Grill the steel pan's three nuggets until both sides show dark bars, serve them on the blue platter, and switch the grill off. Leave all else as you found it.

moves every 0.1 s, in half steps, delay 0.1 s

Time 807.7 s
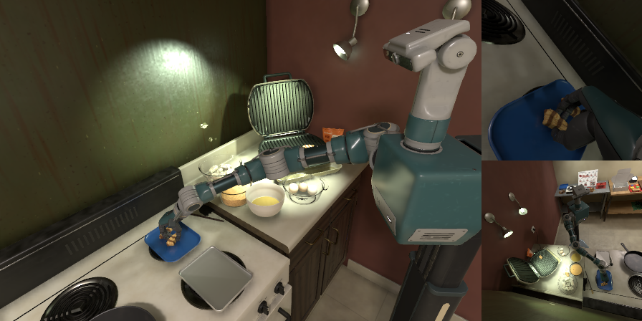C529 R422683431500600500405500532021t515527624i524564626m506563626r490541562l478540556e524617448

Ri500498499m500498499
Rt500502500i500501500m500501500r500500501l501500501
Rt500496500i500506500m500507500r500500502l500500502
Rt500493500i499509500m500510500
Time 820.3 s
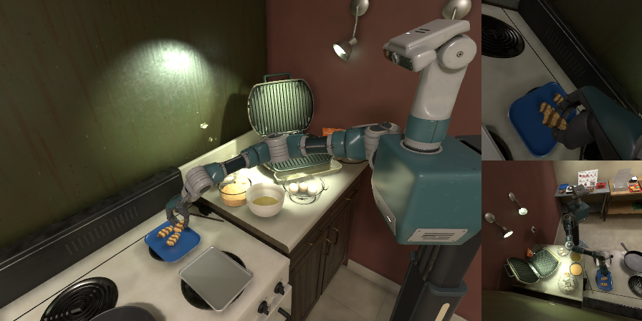C529 R433666425500600500406500533021t515528625i524564626m506564625r490541563l479540557e528611460

R486558485500496502500
R494528493
R502512498
hold
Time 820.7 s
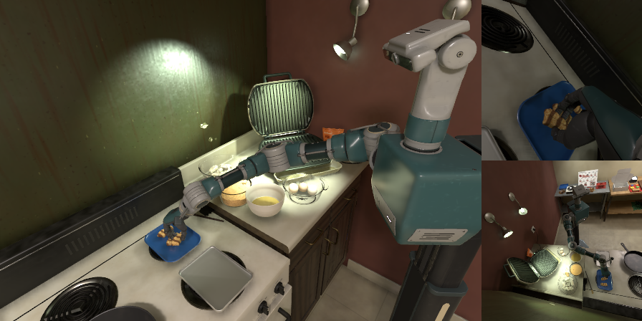C529 R430674423500600500405500532021t515528625i524564626m506564625r490541562l479540556e527615456

hold
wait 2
R506498499
hold
hold
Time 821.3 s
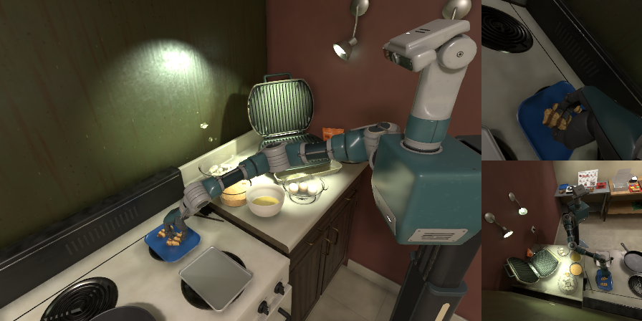C529 R431674423500600500405500532021t515528625i524564626m506564625r490541562l479540556e527615457

hold
R502520498e496502491
R502540498
R502546498
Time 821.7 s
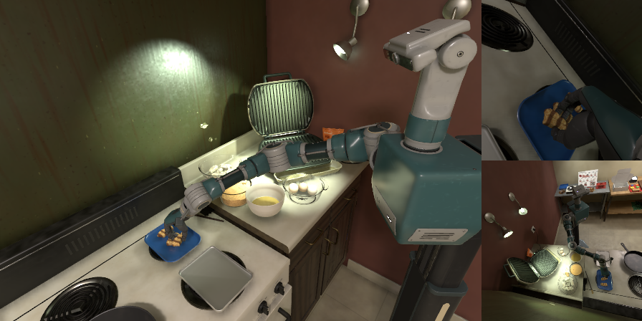C529 R431679423500600500405500532021t515528625i524564626m506564625r490541562l479540556e527616456

R504536499
R503520497
hold
Rt500506499
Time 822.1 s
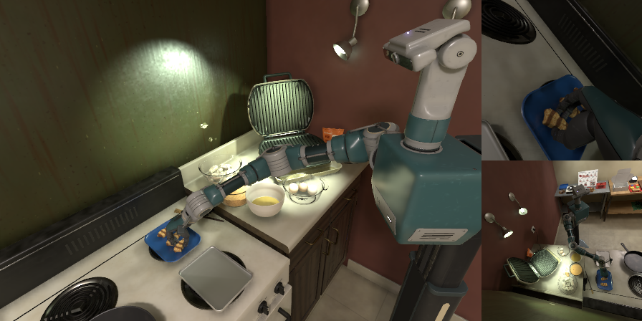C529 R431683423500600500405500532021t515528625i524564626m506564625r490541562l479540556e527618455

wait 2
Rt500504499i499499500m500499500
Rt500499499i500503500m500503500r500500502l500500502
Rt500493500i500508500m500508500r500499503l500499502
Rt500492500i500509500m500509500r500499503l501499503
Rt500493500i500507500m500508500r500500502l500500502
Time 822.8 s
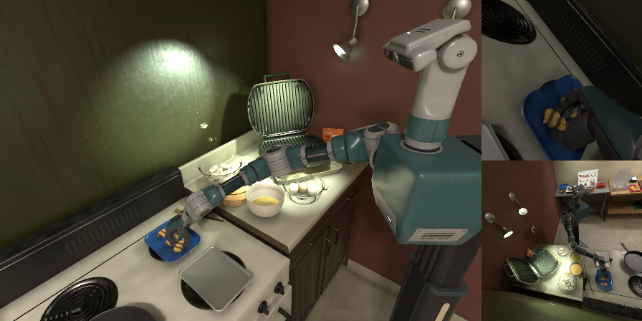C529 R431683423500600500405500532030t515524625i524569626m506569625r490540564l478539558e527618455

Rt500496500m500506500r500500502
Rt500499500m500504500l500500501
hold
R502496500
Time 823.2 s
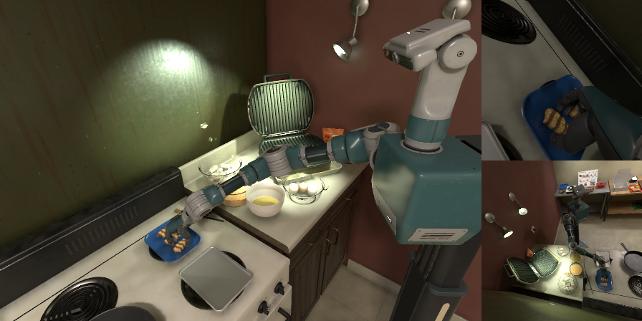C529 R431683423500600500405500532041t515519625i524574626m506576625r490540566l479539560e527618455

R502492500
R502482498m500499500
R503468497
R505450497m500498500
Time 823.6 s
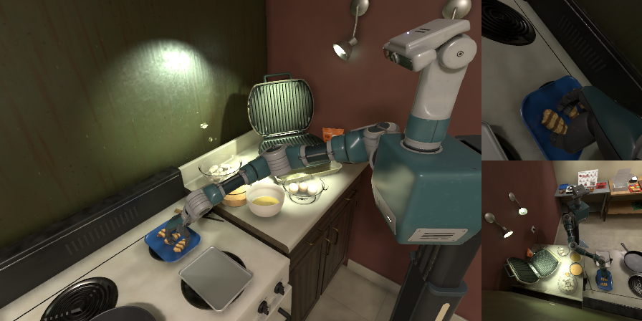C529 R431679423500600500405500532041t515519625i524574626m506576625r490540566l479539560e527617456

R512434497
R516430498
R514434499
R512454497e498478511
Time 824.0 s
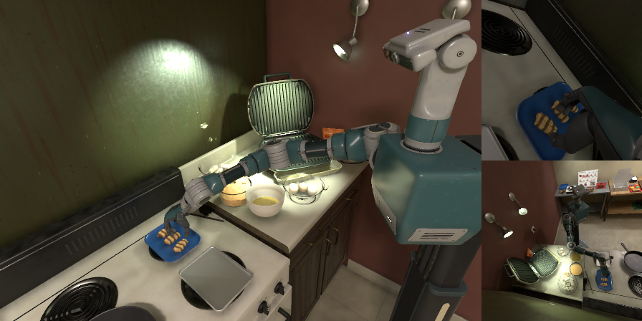C529 R433667423499600500405499532040t515519625i524574626m506575625r490540566l479539560e528612460

Re497484503
R503494497
hold
hold
hold
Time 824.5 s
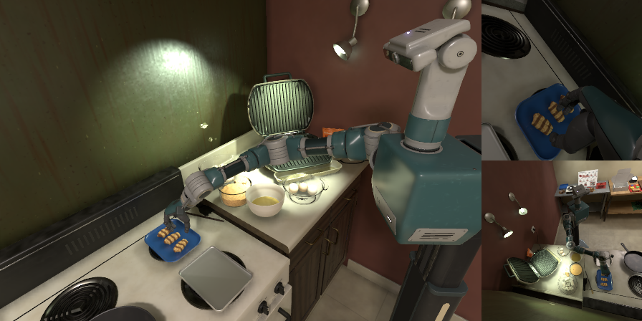C529 R434664423500600500405500532040t515519625i524574626m506575625r490540566l479539560e528610461

Rt500497501i499505501m500495498
Rt500487501i497515501m499481487
Rt500477500i494524500m499473471
Rt501473498i493524498m500476457
Ri494516496
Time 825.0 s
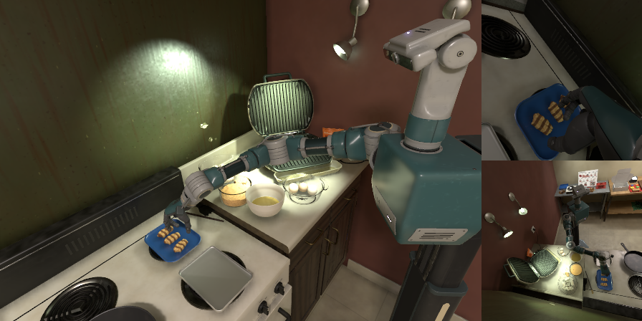C529 R434664423500600500405500532055t515503626i520595627m505550603r490540566l479539560e528610461

hold
Rt500497499m500499494
Rm500500495
hold
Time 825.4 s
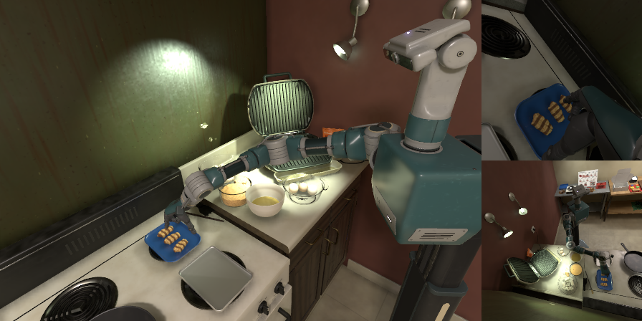C529 R434664423500600500405500532069t515488623i515601625m506543577r490540566l479539560e528610461

hold
R511480504500504500500t500508501i500498500
R521458512500510498500t500513501i500492500
R536432525498518500500t500515501i500490500
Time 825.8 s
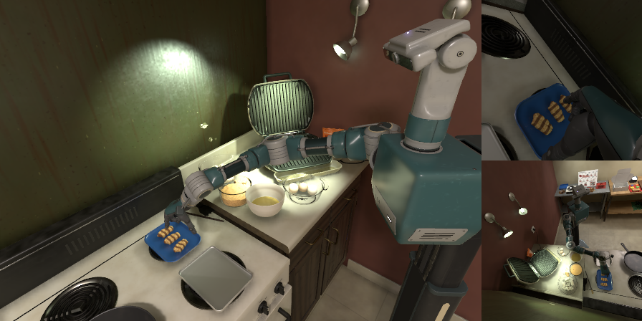C529 R435662423500600500406500533063t515493624i515598626m506543574r490540566l479539560e529609463

R550420532498522500500t500513500
R565418543496528499500t500513500i500492499
R575424549496532499500t500514500i500489500
R583440557496534499500t500513500i500488500e542472560
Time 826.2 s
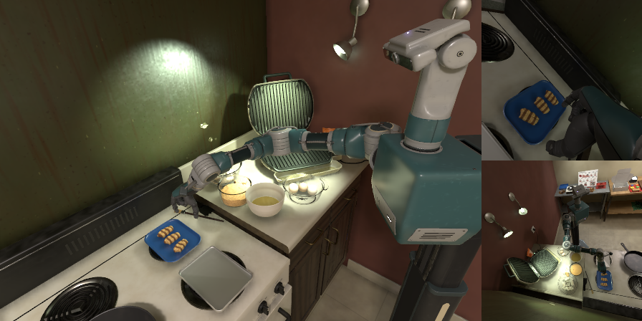C529 R445647431499600498413500549040t515510624i515587625m506543574r490540566l479539560e535603473

R588454560498536498500t500510500i500488500
R593470565497538497500t500509500i500488500
R597484564495538497500t500508500i500488500
R599494566496538499500t500499500i500497500
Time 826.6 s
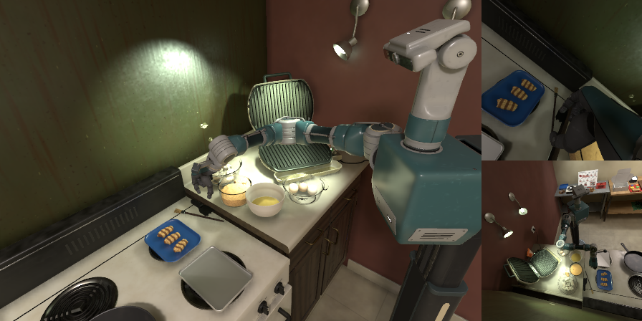C529 R462638444498600496428502569019t515523624i515572626m506543574r490540566l479539560e545600485

R600498567496538499500t500505499i500493499m500501498r500500498l500501498
R600500567495540497500t500503500i500497500m500501500r499500500l501500500
R600502567495540497500t500503499i500496499r499500500
R597500566496538499500t500506499i500493499m500500499r500500499l500500499e580488543
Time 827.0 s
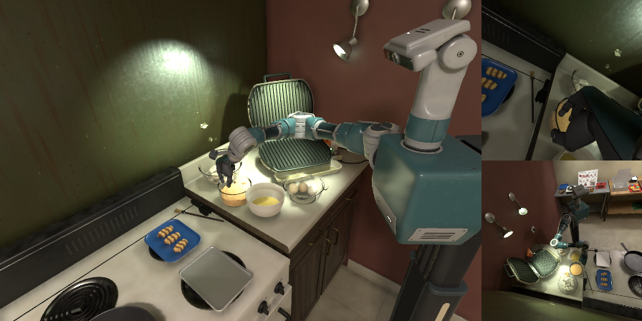C529 R482638458496600493448504586012t515527624i515565625m506544573r490540566l479539559e560601495

R597502566496538499500t499500500i500499500m500500501r501500500l500500501e588484543
R598500568496538499500t500503500i500497500m500499500r500500499l500500499e588484535
R600500567495538497500t500498501i500504501m500500502r500500501l500500501e593480532
R597498566495538497500m500500501
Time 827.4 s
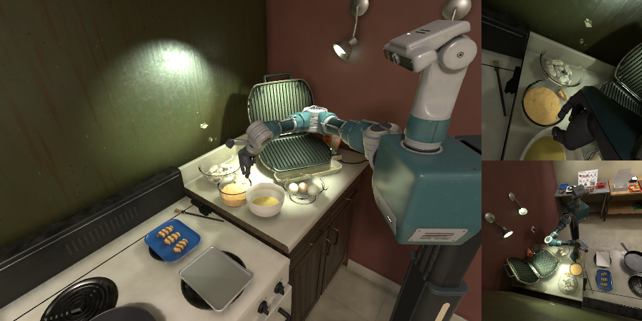C529 R501638471494599491472507596008t515530624i516562625m506543573r490540565l479539559e578597503

R597500566496538499500
R597500566498538498500i499501500
R597500566498538498500
R597498566496538499500
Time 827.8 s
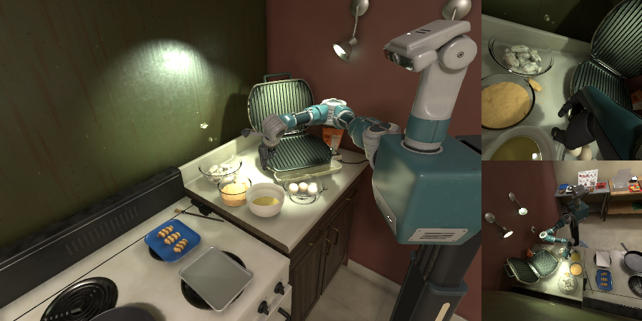C529 R522638487492599490502510599011t515528624i515565626m506543574r490540566l478539560e598592506

R597498566496538499500
R597498566496538501500
R597500566496538499500
R595498566496538499500
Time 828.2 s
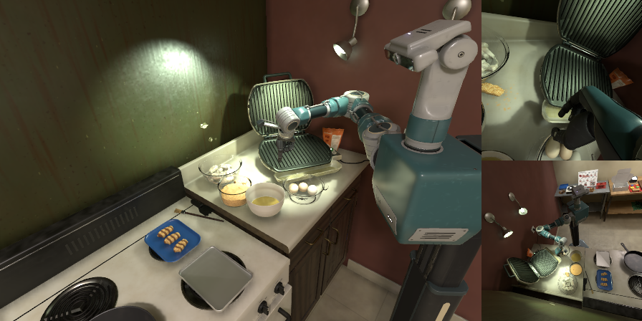C529 R539638499489599490525513596011t515528624i515565626m506543574r490540566l478539560e620584504

R595498566496538499500
R597498566496538501500
R597500566496538501500e582478463
R597500566498538498500
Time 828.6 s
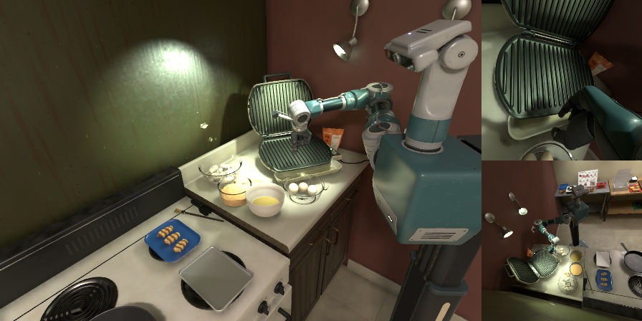C529 R559638513486598490549516586011t515528624i515565626m506543574r490540566l478539560e638578497

R595500566498538498500
R593500567496538499500
R595498566496538501500
R595498566496538501500
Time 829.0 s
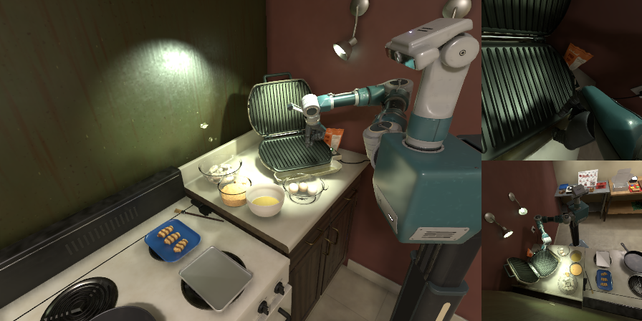C529 R578638527484598490570518569011t515528624i515565626m506543574r490540566l478539560e649575490

R595498564498538498500e532498476
R593500565498538498500
R593502567496538499500
R593510565496538499500
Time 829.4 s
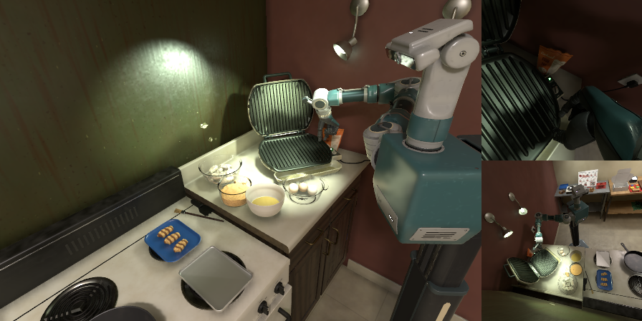C529 R597638541481598493586520548011t515528624i515565626m506543574r490540566l478539560e654574486

R590524561498536498500
R578548554498532500500
R561566543498528500500
R540566530500520498500
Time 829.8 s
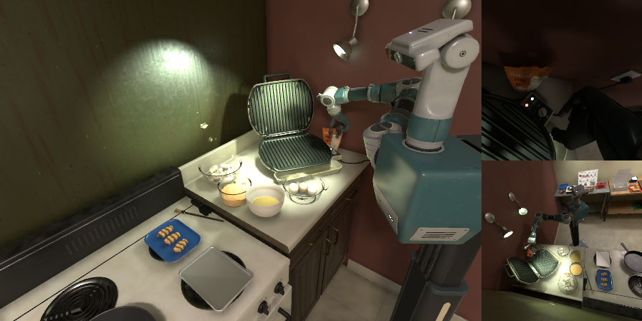C529 R614645553479598494594522525011t515528624i515565626m506543574r490540566l478539560e653576486

R522552515500512498500
R507530505
hold
R497500497502500500500
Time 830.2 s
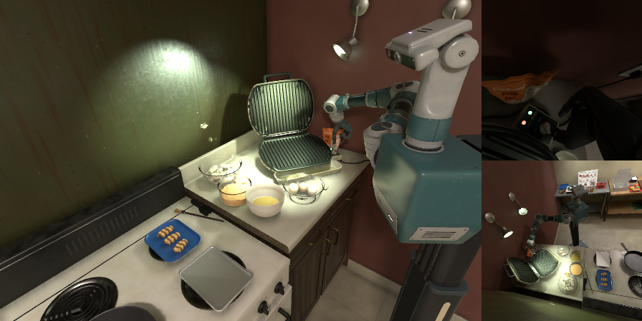C529 R619654557479598495596521518011t515528624i515565626m506543574r490540566l478539560e652578488

hold
hold
R493514497
R489532496e487518513
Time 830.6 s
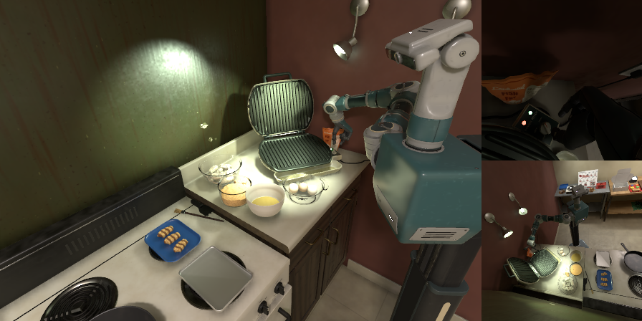C529 R619654556479598496596521518011t515528624i515565626m506543574r490540566l478539560e652578488

R487540495e487522513
R488536494
R491530496
R493524495
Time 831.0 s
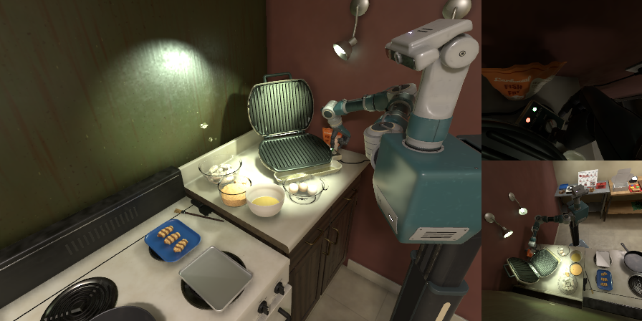C529 R617662556480598496596521518011t515528624i515565626m506543574r490540566l478539560e650581490

R495514497
hold
hold
hold
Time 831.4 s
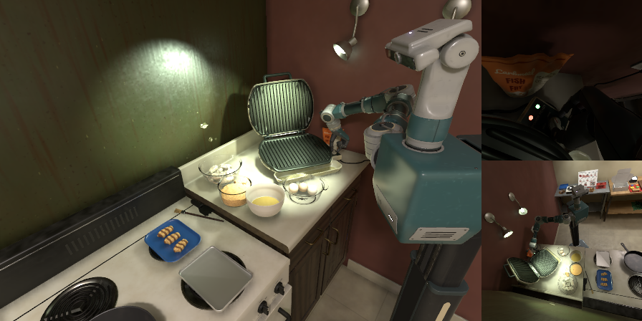C529 R616665556479598496596521518011t515528624i515565626m506543574r490540566l478539560e649582491

hold
hold
R495500497
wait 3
R495498497501500494500t500503500i500497500
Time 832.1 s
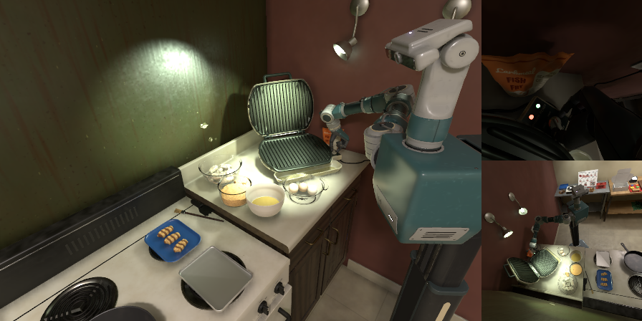C529 R616665556480598496596521518011t515528624i515565626m506543574r490540566l478539560e649582491

R493498495503500487500t500506500i501494500
R489500496504500483500
R491500496504500483500t500505500i501494500
Rt500505500i501494500
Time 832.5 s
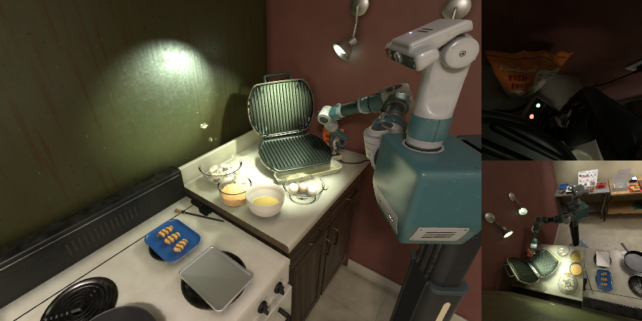C529 R615665556489599498598511518004t515533625i516561626m506543574r490540566l478539560e645581493

R495500497501500496500t500499500i501493500
Rt499502499i500496499
Rt501518493i503482492m500500498r500500499l501500499
Rt503534484i506468482m500500497r500500497l501500497
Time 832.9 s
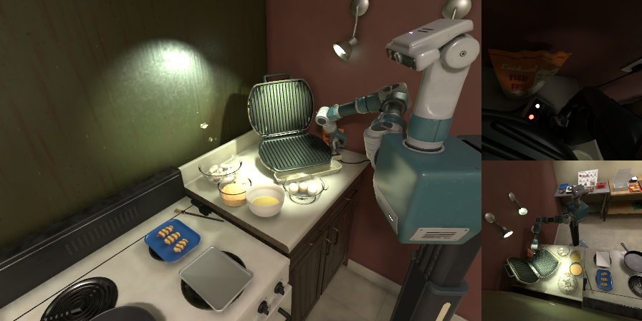C529 R615665556492600499598508518001t515534624i516557626m506543574r490540566l478539560e644581494

R495500497500494500500t506543475i510459472m500500497
R495502497500482502500t505542476i509459473m500500497r500500497l501500497
R497502497502468502500m500500497r500500497l501500497
R497502497505454503500t504540477m500500497
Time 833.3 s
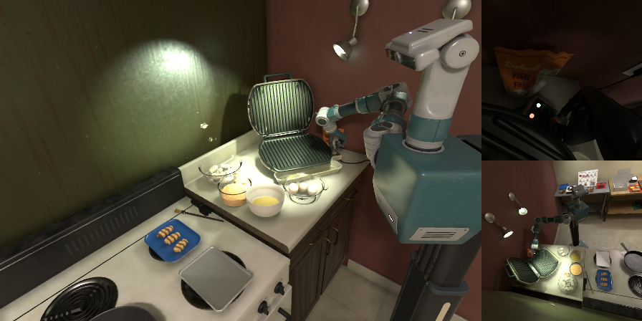C529 R615665556493600499595507532000t516537624i516557626m506544570r490540561l479539555e646579493

R497502497505444503500m500500497r500500497l500500498
R499502496503438505500m500500497r500501497l500500498e537492473
R499502496503438503500
R499502496505440503500i509459472m500500497r500501498l500501498
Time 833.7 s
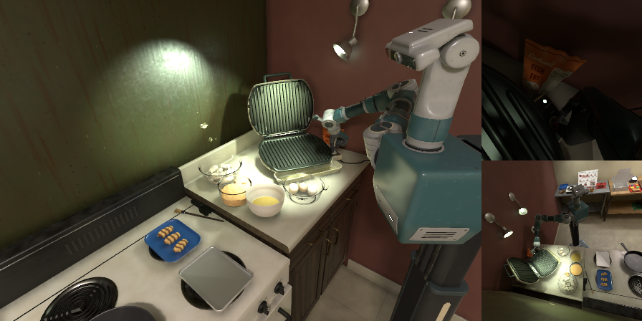C529 R615665556493600499577507563000t516537624i516557626m506544567r490540559l479539553e652576487

R499502496506440501500
R497502497508440500500
R497502497512440497500i508462474m500501498r499501499l500501499
R499500494513440495500i508462475e527498473
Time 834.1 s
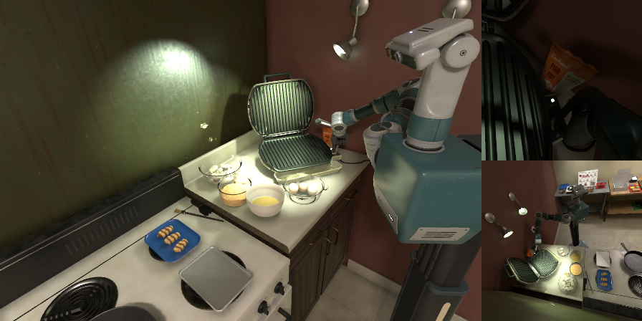C529 R615665556494600502546501589000t513538623i517554625m506544564r490541557l479540552e658574482

R499500494513440493500l500501499
R501500496513440495500t508538478r500501499
R503500495512442497500
R503500497510442500500
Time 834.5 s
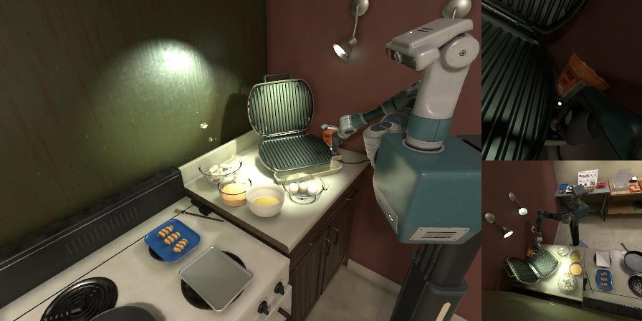C529 R614665556495600508506492600000t511540622i517555625m506545563r490542556l478541551e663572476

R504498499506440501500
R504498499506440501500
R502498502506440501500t511536479i508461474r500501500
R502498502504442501500
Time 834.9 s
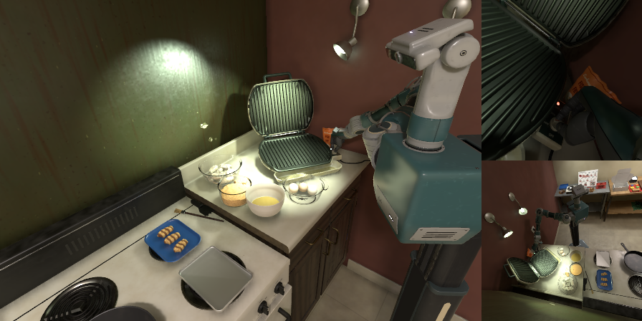C529 R615665555491599509461488591000t511540622i517555625m506545563r490543556l478541551e662566476

R503496503504440501500t513536479
R503496503502440502500
R501496504503440503500
R500496502503440503500
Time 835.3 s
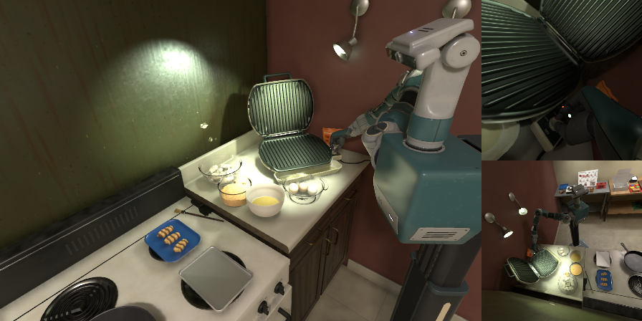C529 R615665556487599505432487572000t516539623i517555625m506545563r490543556l478541551e653562482

R500496500502446502500
R498496500500458502500
R498496498500472500500
hold
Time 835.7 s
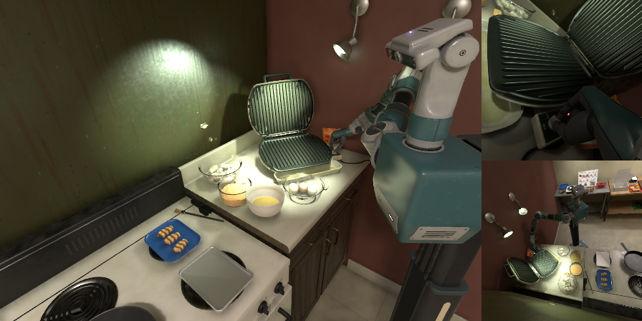C529 R615666556485599501413486547000t519539623i516556625m506545563r490543556l478541551e649565487

hold
Rt503537479
hold
R497496497500502500500t502529486i507468482
R495496497500514498500t500510497i502488496
R495494497497526495500t500499500i500501500
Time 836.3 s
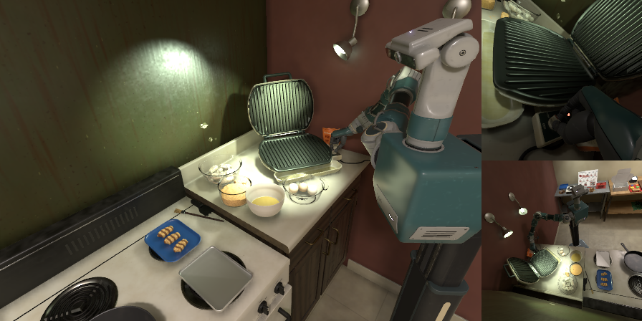C529 R615666556485599501413486548000t519539623i516556625m506545563r490543556l478541551e649564487

R497496497497522495500
Rt501499499i500502499
R498498498500502500500t501499499i500502499
Rt500495500i499505500m500500502r500499501l500499501
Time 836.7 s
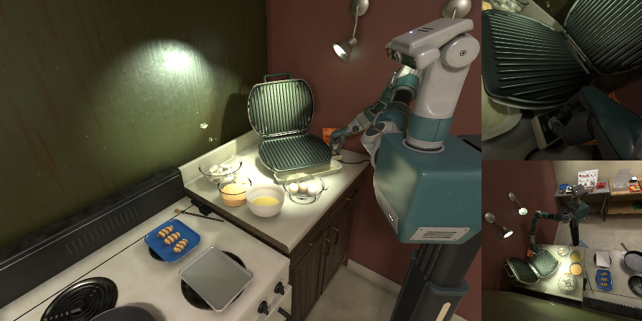C529 R615665556488599501419489558001t519536623i516558625m506545563r490543556l478541551e648562486

Rt498492500i499507500m500501504r500500503l501498503
Rt497493501i499505500m500499507r500499504l501498505
R500488498500502500500t497497501m500499503r500497504
R502468498500504500500m500498505r500497504
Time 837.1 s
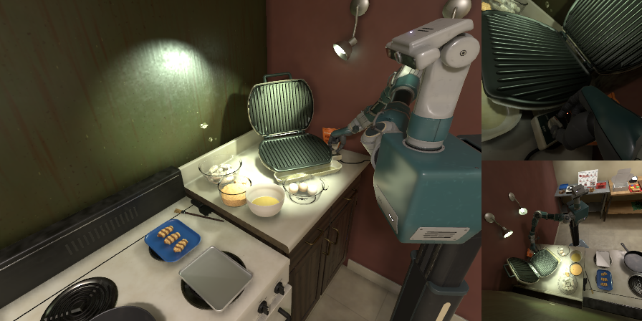C529 R615665556488599501420489558011t517529624i515565625m506545569r490542560l479539555e648561486

R503458495502520500500m500499504r500498504l500500502
R500464492502546502500t499500500m500499504r500500502
R500476490505568503500m500500502r500500502l500500502
R499486488505578503500m500501502r500500502
